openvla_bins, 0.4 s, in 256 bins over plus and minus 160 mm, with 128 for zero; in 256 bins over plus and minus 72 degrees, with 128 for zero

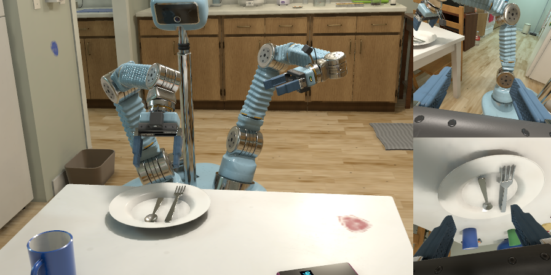R -123 59 1268, -5 94 -33, 99 1 -13, 88. L 214 -160 1651, -92 34 -17, -27 -27 93, 94. Camera 562, -3 -95 -32

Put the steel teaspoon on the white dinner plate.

123 103 147 128 128 128 253 128 128 128 128 128 128 255
